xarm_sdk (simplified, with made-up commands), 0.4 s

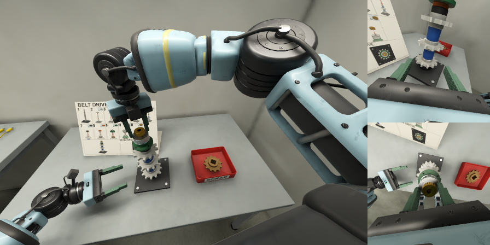R 526 33 1043, 1 0 -100, 26 -96 0, 44. L 497 146 844, 23 -96 -17, -97 -24 0, 80. Base. Head -17 40. Camera 189 -25 1334, 73 -23 -64, -29 -96 0
right.set_servo_cartesian([525.8, 33.2, 1043.3, 179.8, -0.4, 15.3])
right.set_gripper_position(342)
left.set_servo_cartesian([497.0, 146.3, 843.9, 179.9, -80.5, -76.2])
left.set_gripper_position(615)
base.move(0.0, 0.0, 0.0)
head.move(-17.1, 40.0)

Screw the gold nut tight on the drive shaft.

right.set_servo_cartesian([526.0, 33.2, 1042.8, 179.5, -0.2, 66.8])
left.set_servo_cartesian([497.0, 146.3, 844.0, 179.3, -80.4, -75.6])
base.move(-0.2, 0.0, 0.0)
